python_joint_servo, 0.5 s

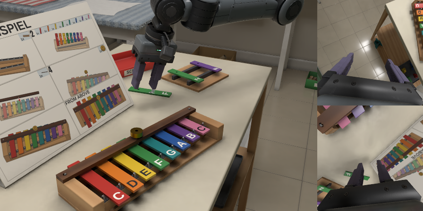R joints 2 12 11 94 21 -89 78, 450 -470 89, 12 -24 -96, 93 -32 20, 39. L joints 86 31 -118 113 -48 -35 -32, 456 93 164, 40 -15 -91, -26 -97 5, 94. Torso joints 531. Base. Camera 1030 160 474, -63 -62 -47, -71 70 2
right.servo_j([0.031, 0.213, 0.199, 1.643, 0.364, -1.547, 1.366])
right.gripper.move(0.039)
left.servo_j([1.498, 0.544, -2.053, 1.971, -0.833, -0.614, -0.557])
left.gripper.move(0.094)
torso.move(0.531)
base.move(0.000, 0.000, 0.000)

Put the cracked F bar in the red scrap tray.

right.servo_j([-0.235, 0.239, 0.427, 1.716, -0.116, -1.277, 0.980])
left.servo_j([1.499, 0.544, -2.053, 1.971, -0.834, -0.615, -0.557])
